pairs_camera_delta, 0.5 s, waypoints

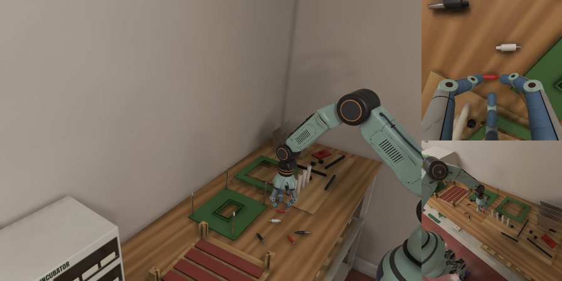R 303 268 1448, -2 90 44, -85 -24 47, 35, tips 0 -26 146, 22 13 146, -22 13 146. Base. Camera 1739, 2 -90 -44

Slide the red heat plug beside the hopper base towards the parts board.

position x=+6 y=+33 z=+17 grip=+1 thumb thumb_x=+0 thumb_y=+0 thumb_z=+0 index index_x=+0 index_y=+0 index_z=+0 middle middle_x=+0 middle_y=+0 middle_z=+0 | base forward=+0 left=+0 turn_left=+0.0
